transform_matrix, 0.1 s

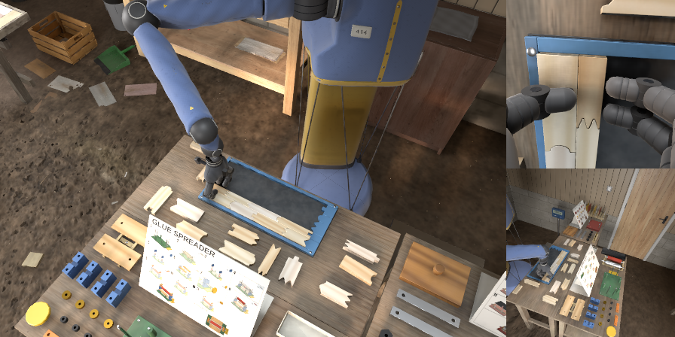R 501 -550 28, 0 0 -100, -89 46 0, 27, tips 0 -25 159, 15 24 160, -15 24 160. Base. Camera 1330 -368 1326, -58 -3 -81, -4 100 -1
matrix: -0.463 -0.886 0.001 0.501 -0.886 0.463 0.003 -0.550 -0.003 0.001 -1.000 0.028; gripper: 0.027; thumb: 0.000 -0.025 0.159; index: 0.015 0.024 0.160; middle: -0.015 0.024 0.160
base: 0.000 0.000 0.000

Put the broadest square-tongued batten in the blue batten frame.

matrix: -0.463 -0.886 0.001 0.501 -0.886 0.463 0.003 -0.551 -0.003 0.001 -1.000 0.032; gripper: 0.037; thumb: 0.000 -0.032 0.159; index: 0.015 0.032 0.160; middle: -0.015 0.031 0.160
